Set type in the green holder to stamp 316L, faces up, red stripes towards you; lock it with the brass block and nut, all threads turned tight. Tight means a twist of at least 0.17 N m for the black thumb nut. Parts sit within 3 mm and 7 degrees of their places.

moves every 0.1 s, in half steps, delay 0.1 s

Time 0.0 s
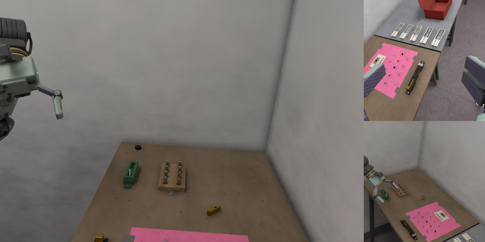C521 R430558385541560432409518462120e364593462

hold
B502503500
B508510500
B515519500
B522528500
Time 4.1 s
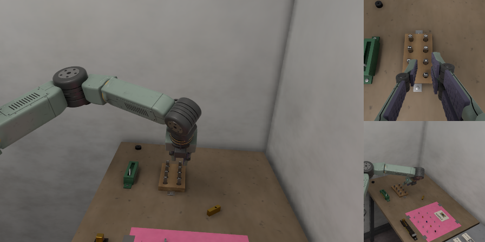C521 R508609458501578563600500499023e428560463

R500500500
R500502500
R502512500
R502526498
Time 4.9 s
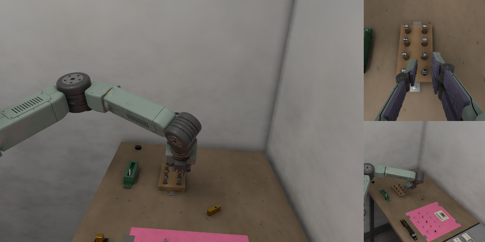C521 R509619457501578563600500498023e429564463

R500526496e504490494
R500516498e502486494
R500510500e500494498
hold
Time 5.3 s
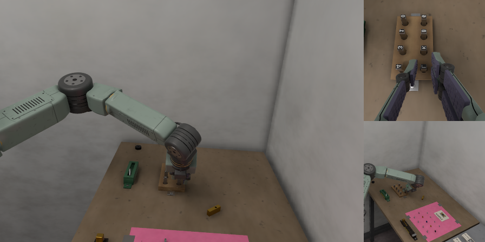C521 R509625457501578563600500498023e430564462

R500502500
R500500500500500500484
hold
hold
hold
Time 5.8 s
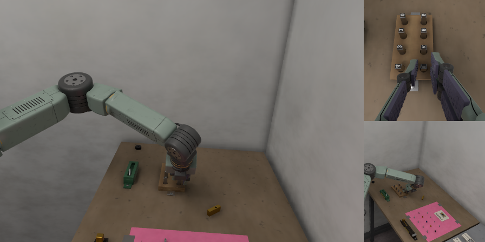C521 R509625457501578563600500498015e430564462

hold
hold
R500500500500500500496
hold
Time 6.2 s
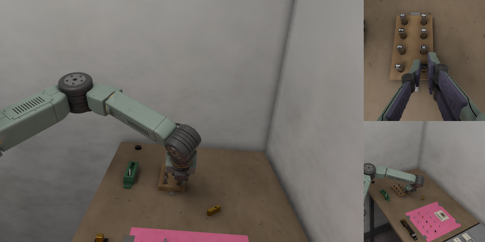C521 R509625457501578563600500498010e430564462

R500500500500500500504
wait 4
R500490500
R500478500
R500460500
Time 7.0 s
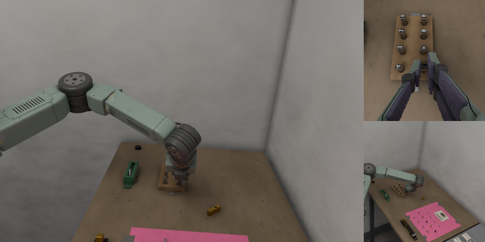C521 R509623457501578563600500498010e430563462

R496450502
R484454508
R464468518
R434484535
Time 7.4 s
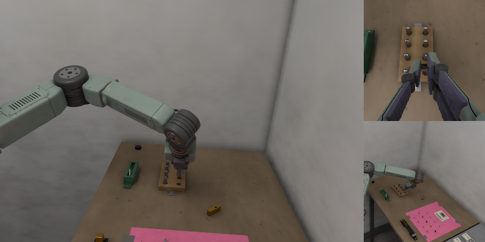C521 R507615458501578563600500498010e428559462

R413494549
R399500555
R397500557
R395500557e388504539
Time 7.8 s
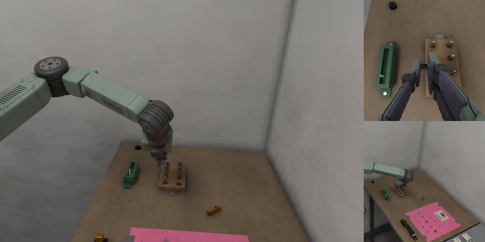C521 R489614468502578563600499498010e411555470

R401502553e394510531
R422512541e416514523
R448520529
R476524512
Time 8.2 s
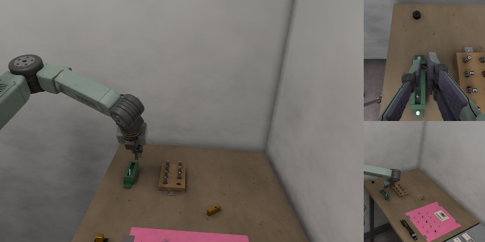C521 R470615478502578563600499498010e387557477

R492524504
R500514500
hold
hold
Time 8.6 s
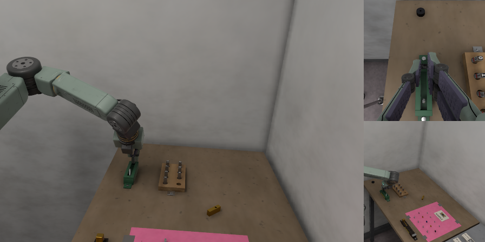C521 R469619478501578563600500498010e387558478

R500500500
hold
R500502502500500494500
R498504502502500490500
R498508502
R498510502
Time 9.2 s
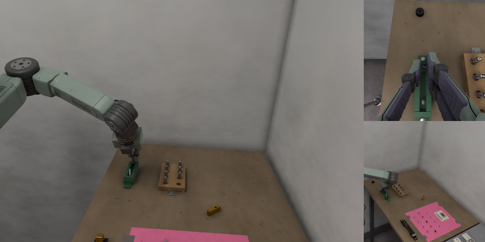C521 R468619479505577564600495498010e385559478

R500512504
R500512504
R500508504
R500504502
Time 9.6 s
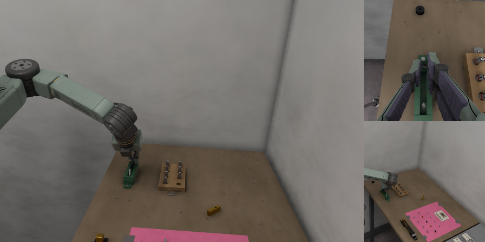C521 R468622480505577564600496498010e385560479

hold
hold
hold
R500500502500500500513
hold
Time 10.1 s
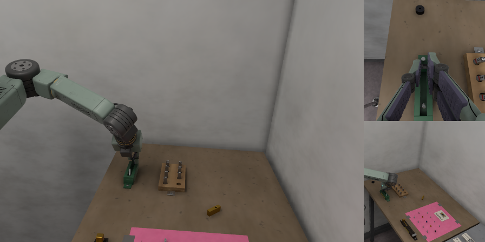C521 R468622480505577564600496498010e385560479

hold
hold
hold
hold
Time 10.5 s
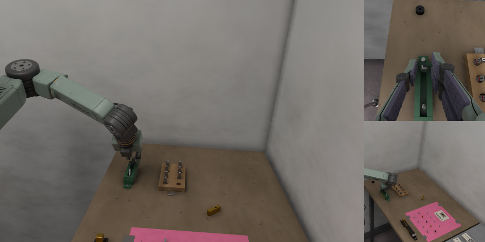C521 R468622480505577564600496498023e385560479

R500494500
R500484498
R508474500
R524472502
R550478505
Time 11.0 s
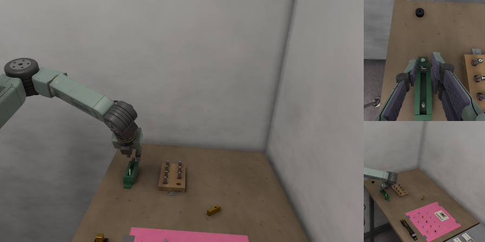C521 R469619480505577564600495498023e385559478

R580488509502500502500
R598500509504500504500
R608504509504500504500
R606506509504500502500
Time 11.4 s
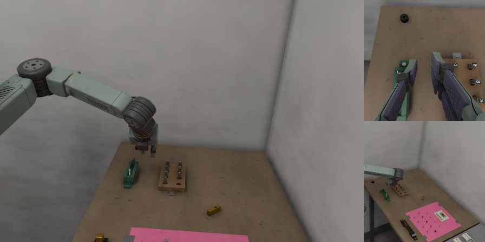C521 R483616481503577564600497498023e398559476

R604508509504500502500
R592510507
R566508505502502502500
R540506506502502500500
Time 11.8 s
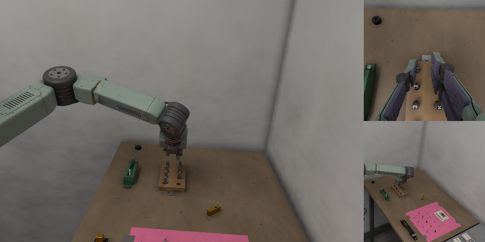C521 R504618483501575566600500499023e418562470

hold
hold
hold
hold
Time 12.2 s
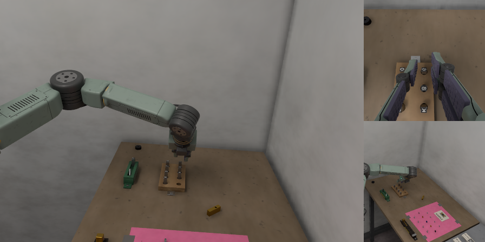C521 R509619484501575566600500499023e422564468

R500506500
R500512500
R500524500
R502528500
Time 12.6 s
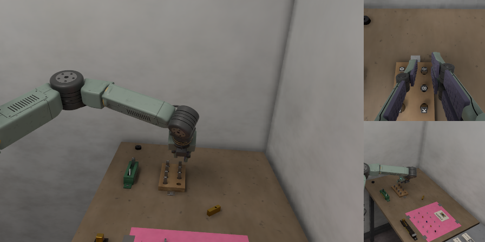C521 R509620484501575566600500498023e422564468

R500526500
R500518500
R500510500
R500504500
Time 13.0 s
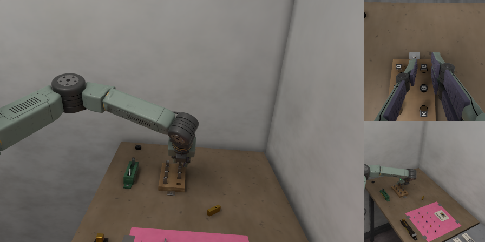C521 R509625484501575566600500498023e422567469

hold
R500500500500500500484
hold
R500500500
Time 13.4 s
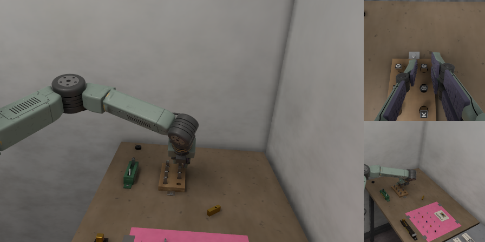C521 R509625484501575566600500498023e423567469

hold
hold
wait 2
R500500500500500500496
hold
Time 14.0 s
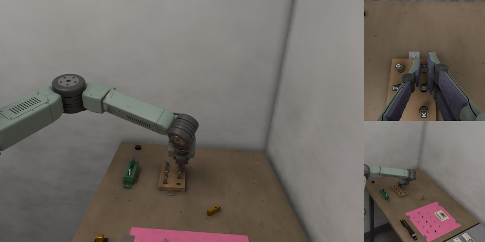C521 R509625484501575566600500498010e423567469

hold
R500500500500500500504
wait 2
R500488500
R500476500
R500460500
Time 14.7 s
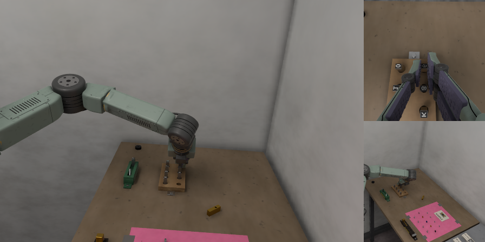C521 R509625484501575566600500498010e422567469

R496450500
R484452498
R464468494
R436486489
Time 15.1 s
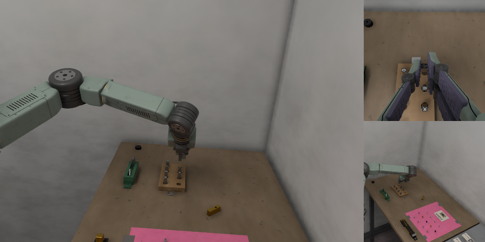C521 R508615483501575566600500498010e421562468

R412494483
R396500481
R394502479
R394502479
